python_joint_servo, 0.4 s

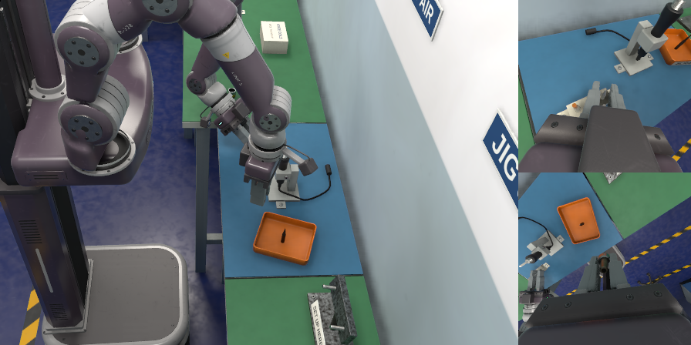R joints 12 5 32 109 0 33 -166, 370 -257 229, 0 0 -100, -43 -90 0, 21. L joints 0 44 60 94 -31 -70 -11, 416 79 41, 66 -49 -58, -59 -80 0, 20. Torso joints 775. Base. Camera 216 -978 1077, 14 67 -73, 99 -11 9
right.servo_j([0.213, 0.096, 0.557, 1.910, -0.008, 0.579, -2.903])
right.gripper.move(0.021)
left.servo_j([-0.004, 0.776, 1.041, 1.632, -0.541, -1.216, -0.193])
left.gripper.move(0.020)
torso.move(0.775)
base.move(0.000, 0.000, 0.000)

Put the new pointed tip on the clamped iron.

right.gripper.move(0.000)
left.servo_j([-0.005, 0.789, 1.042, 1.621, -0.540, -1.217, -0.194])
